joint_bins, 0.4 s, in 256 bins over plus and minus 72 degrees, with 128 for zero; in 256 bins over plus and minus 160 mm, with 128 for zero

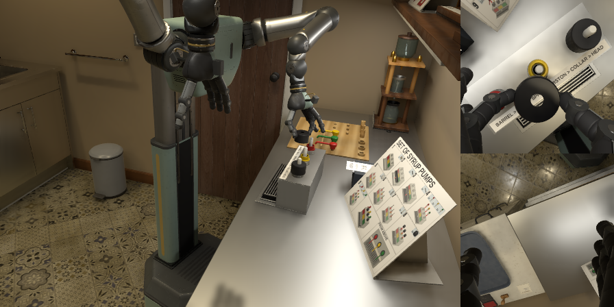R joints -10 140 6 94 -76 48 18, 449 -500 1320, 0 0 -100, 0 100 0, 126, tips 0 -75 145, 23 74 147, 0 74 147, -23 74 147. L joints 107 30 -106 126 -67 -11 -113, 473 57 1095, 30 -16 -94, -47 -88 0, 46, tips 0 33 145, 23 -78 144, 0 -31 146, -23 -83 143. Torso joints 857. Base. Camera 974 -1141 1626, -51 74 -44, 82 58 3

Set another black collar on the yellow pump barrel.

128 128 128 128 128 128 128 255 128 128 128 128 128 128 128 128 128 128 128 128 126 123 128 118 129 129 123 65 128 128 128 128 128 128 128 128 128 128 128 128 128 128 128 128
